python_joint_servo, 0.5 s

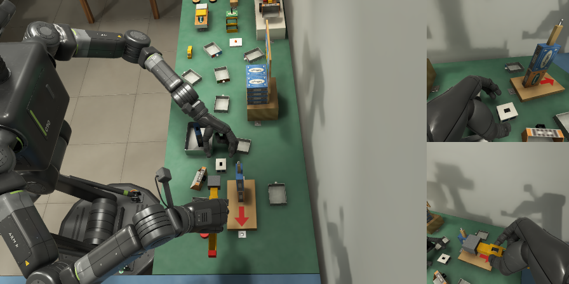R joints 52 50 -23 93 78 -74 34, 557 -273 265, 0 59 -81, 100 1 0, 8, tips 16 30 124, 15 61 125, 6 45 62, -10 43 56, -22 42 51. L joints 53 33 -69 92 41 -37 77, 550 14 53, 1 -66 -76, -100 -1 0, 58, tips 15 -10 124, 24 -83 125, 6 -83 125, -10 -40 66, -22 -39 60. Torso joints 287. Base. Camera 650 -723 1143, -9 58 -81, 100 3 -9
right.servo_j([0.915, 0.880, -0.401, 1.619, 1.355, -1.292, 0.592])
right.gripper.move(0.008)
right.move_thumb(0.016, 0.030, 0.124)
right.move_index(0.015, 0.061, 0.125)
right.move_middle(0.006, 0.045, 0.062)
right.move_ring(-0.010, 0.043, 0.056)
right.move_little(-0.022, 0.042, 0.051)
left.servo_j([0.931, 0.573, -1.208, 1.599, 0.713, -0.647, 1.336])
left.gripper.move(0.058)
left.move_thumb(0.015, -0.010, 0.124)
left.move_index(0.024, -0.083, 0.125)
left.move_middle(0.006, -0.083, 0.125)
left.move_ring(-0.010, -0.040, 0.066)
left.move_little(-0.022, -0.039, 0.060)
torso.move(0.287)
base.move(0.000, 0.000, 0.000)

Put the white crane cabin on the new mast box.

right.gripper.move(0.000)
right.move_thumb(0.016, 0.044, 0.120)
right.move_index(0.018, 0.047, 0.121)
right.move_little(-0.022, 0.042, 0.050)
left.servo_j([0.897, 0.525, -1.205, 1.548, 0.658, -0.628, 1.350])
left.gripper.move(0.045)
left.move_thumb(0.015, -0.016, 0.124)
left.move_index(0.024, -0.076, 0.125)
left.move_middle(0.006, -0.077, 0.125)
